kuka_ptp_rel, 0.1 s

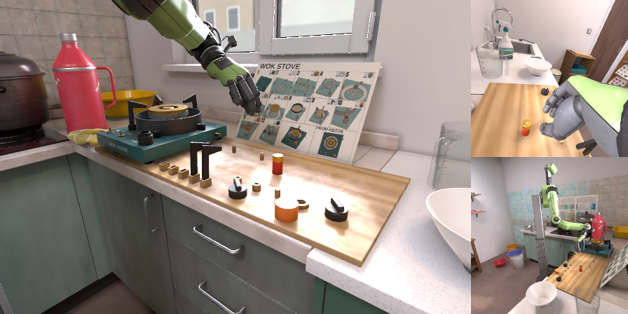R joints -5 38 83 -111 154, 265 -549 972, 2 -38 -92, -90 -40 14, 18, tips 16 30 124, 23 63 125, 7 64 125, -10 40 66. Torso joints 931. Base. Camera -396 -550 1097, 93 6 -35, 5 -100 -2

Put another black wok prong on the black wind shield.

PTP_REL {A1 -2.08, A2 -0.52, A3 3.07, A4 0.06, A5 -1.97}
GRIP(18.5)
